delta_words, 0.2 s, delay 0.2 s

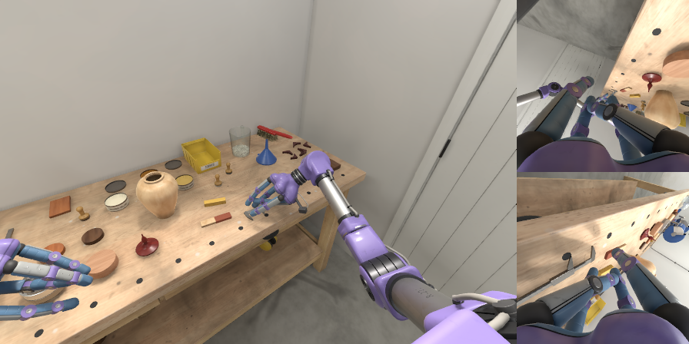R -2 608 627, -75 64 -14, -65 -72 23, 0, tips 0 28 160, 32 5 190, -1 36 190, -32 3 190. L -408 482 257, 66 71 25, -74 67 2, 0, tips 0 -28 160, 32 -5 189, -1 -37 191, -32 -4 190. Camera 667, 0 58 82, 100 0 0

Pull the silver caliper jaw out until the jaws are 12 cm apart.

R right 3 down 25 near 7 ccw 1t500500500i500500500m500498499r500500500 L right 18 down 6 away 29 tipnear 6 ccw 7 tipright 7t500499499i500500500m500504499r500500500
